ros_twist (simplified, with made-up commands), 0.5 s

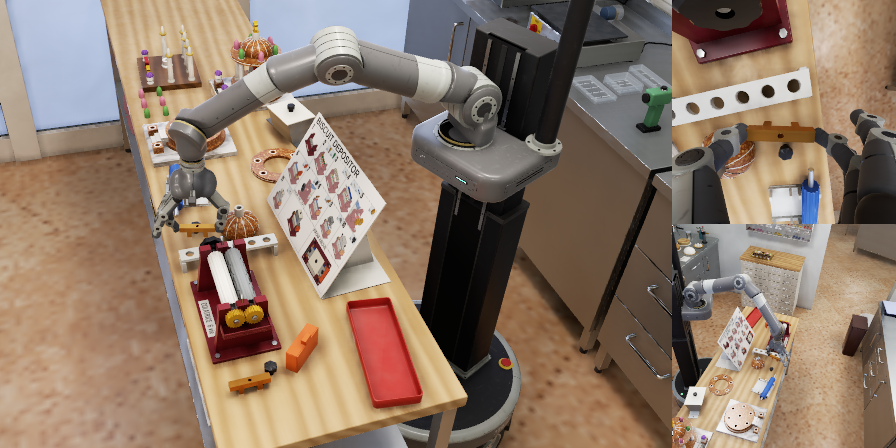R 627 -365 85, 4 2 -100, 78 -62 2, 84, tips 0 -59 176, 30 95 176, 0 48 178, -30 96 176. Base. Camera 1413 928 1333, -54 -55 -64, -74 67 5

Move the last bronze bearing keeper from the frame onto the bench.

twist: {linear: {x: -0.001, y: -0.014, z: -0.088}, angular: {x: 0.04, y: 0.03, z: -0.02}}
gripper: {position: 0.069}
thumb: {thumb_x: 0.000, thumb_y: 0.000, thumb_z: 0.000}
index: {index_x: 0.000, index_y: 0.000, index_z: 0.000}
middle: {middle_x: 0.000, middle_y: 0.000, middle_z: 0.000}
ring: {ring_x: 0.000, ring_y: 0.000, ring_z: 0.000}
cmd_vel: {linear: {x: 0.000, y: 0.000}, angular: {z: 0.000}}
